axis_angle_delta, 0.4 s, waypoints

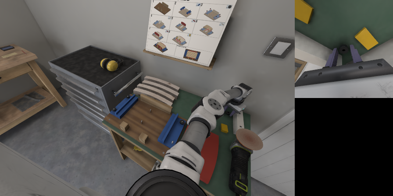R 920 -306 25, 15 -13 -98, 65 76 0, 38. Base. Head 22 45. Camera 245 30 662, 66 27 -71, 37 -93 0

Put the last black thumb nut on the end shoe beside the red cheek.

position: 0.1 -0.1 -1.0; rotation: 0.15 -0.99 0.00 0.1
base: 0.0 0.0 0.0
head: -0.1 0.0
